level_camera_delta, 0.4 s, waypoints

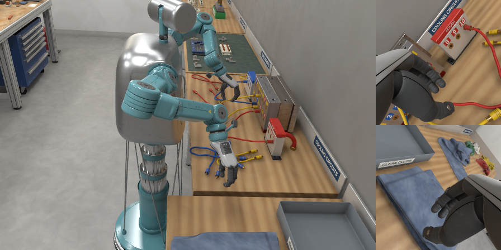R 173 750 853, 0 100 0, 37 0 -93, 27, tips 15 26 124, 21 68 125, 4 68 125. L 261 795 1530, 1 100 -1, -97 1 24, 28, tips 15 -25 124, 21 -68 126, 4 -69 126. Base. Camera 987, 3 54 84, 100 -6 0

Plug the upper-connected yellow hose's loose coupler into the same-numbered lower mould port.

R500500500500500500501t500499499i500501500m500500500 L480599505520492496501t500500500i500500500m500500500
